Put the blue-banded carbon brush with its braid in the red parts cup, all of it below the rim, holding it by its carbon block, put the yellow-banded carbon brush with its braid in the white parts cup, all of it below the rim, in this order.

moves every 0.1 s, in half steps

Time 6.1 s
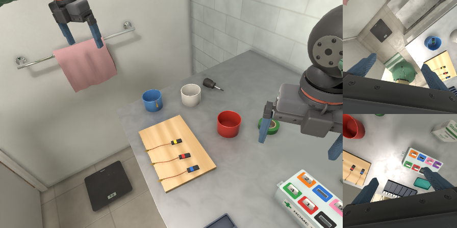C545 R548587313500600500592500460110e598551197 L420569411500600500592500460110e308534354

R497500499500500500496 L496500498
R491502501500504500500
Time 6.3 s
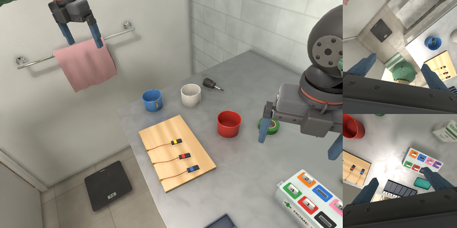C545 R548587313500600500592500460110e598551198 L420569411500600500592500460110e308534354

R482506502500508500486 L499502498
R471512507500516500500
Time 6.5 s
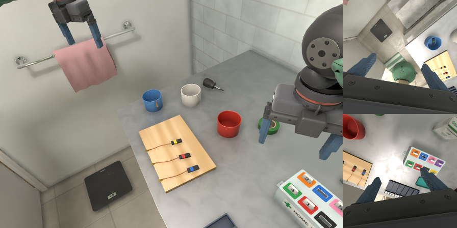C545 R546588313500600500590500456096e598551198 L420569411500600500592500460110e308534354

R460516511500522500489
R449520513500528500500
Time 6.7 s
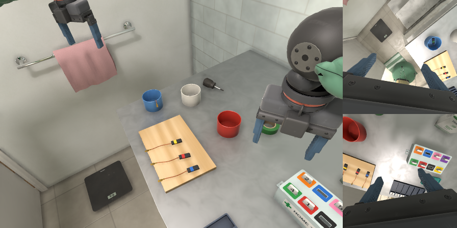C545 R542590315500600500586500448085e597551201 L420569411500600500592500460110e308534354

R440522514500532500489
R437524517500536500500e488486555 L496500498
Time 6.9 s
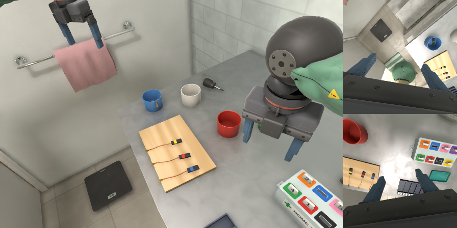C545 R535592317500600500578500438074e597551205 L420569411500600500592500460110e308534354

R440524517500536500488e487484554
R440524517502534499500e487486554
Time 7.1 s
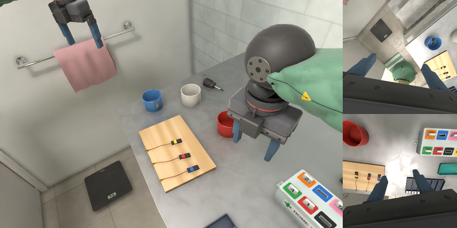C545 R529595319500600500569500428062e596549210 L420569411500600500592500460110e308534354

R439524515502534499488
R439524515501534502500
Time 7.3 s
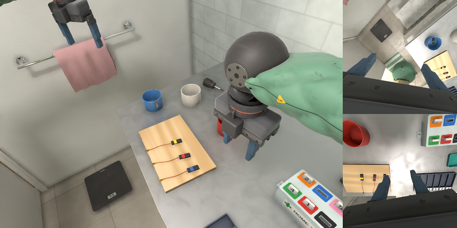C545 R523597321500600500559500419050e594548215 L420569411500600500592500460110e308534354

R443528515501534502489 L499502498
R446530516500534500500
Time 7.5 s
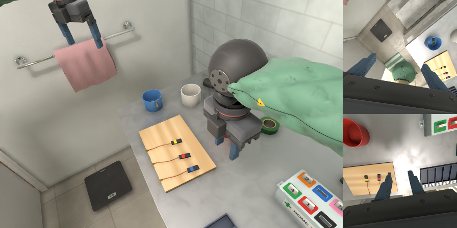C545 R517600323500600500549500413039e593547220 L420569411500600500592500460110e308534354

R448532515500534500495
R445540514500530500500e482498557
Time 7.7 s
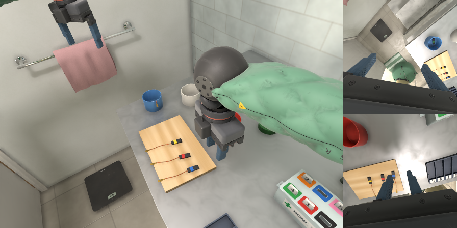C545 R511604324500600500537500407034e591547225 L420569411500600500592500460110e308534354

R443550515501522502500e480502558
R445558514500512500500
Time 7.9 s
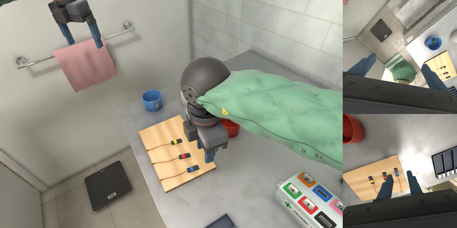C545 R505610326500600500530500405034e590547231 L420569411500600500592500460110e308534354

R453562511
R463554509
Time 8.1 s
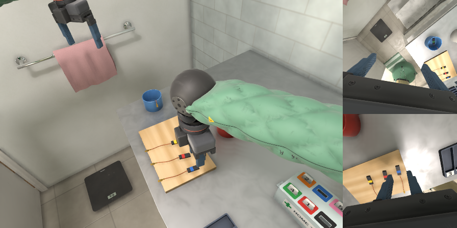C545 R500616328500600499530499405034e588549236 L420569411500600500592500460110e308534354

R475540506503500501500
R488522500
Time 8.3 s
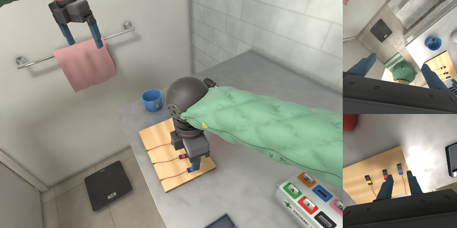C545 R498620329500600500530500405034e587551239 L420569411500600500592500460110e308534354

R496510498
hold
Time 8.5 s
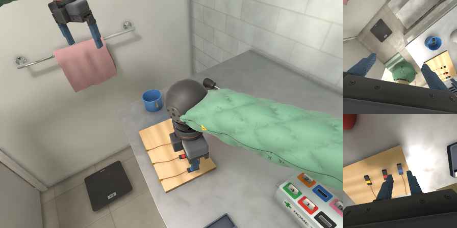C545 R498620328500600500530500405034e587551240 L420569411500600500592500460110e308534354

hold
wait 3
R500500496
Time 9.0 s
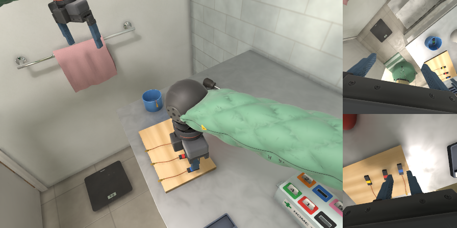C545 R498620329500600500530500405034e587552240 L419569411500600500592500460110e308534354

hold
R501502497
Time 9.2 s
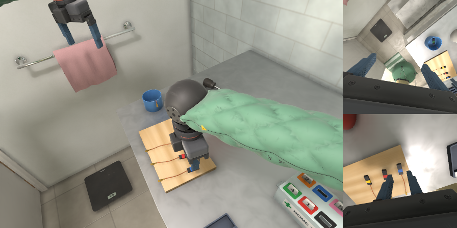C545 R498620328500600500530500405034e587551239 L420569411500600500592500460110e308534354

R501502497
hold
R501504497
R501518497
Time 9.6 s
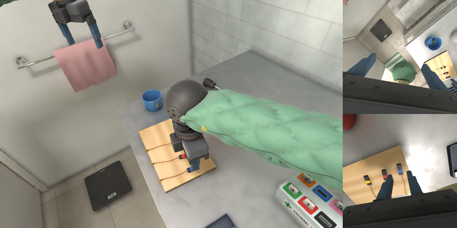C545 R498621328500600500530500405034e587552239 L420569411500600500592500460110e308534354

R502532496e498510508
R503538498
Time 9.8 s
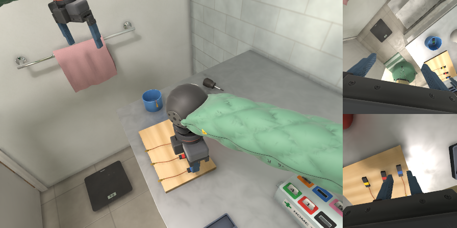C545 R498624328500600500530500405034e587553240 L420569411500600500592500460110e308534354

R502536499
R501532497
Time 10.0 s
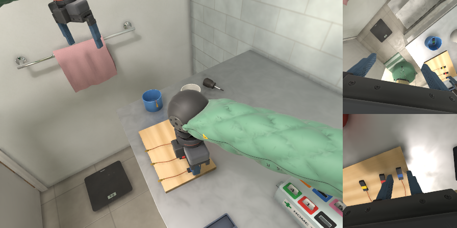C545 R499628328500600500530500405034e587554240 L420569411500600500592500460110e308534354

R501524497
R501512497
